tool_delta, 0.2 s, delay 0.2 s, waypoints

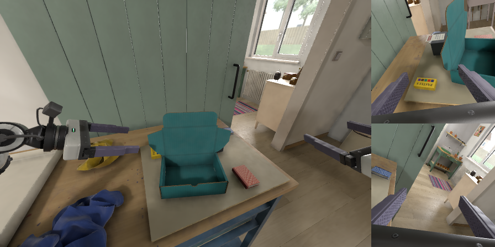R 447 231 338, 6 23 97, 93 -38 3, 113. L -195 279 368, 72 43 54, 56 8 -82, 107. Base. Camera 450, 0 51 86, 100 0 0

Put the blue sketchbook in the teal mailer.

R481442575500494502500 L475461559479477509500 B500500500
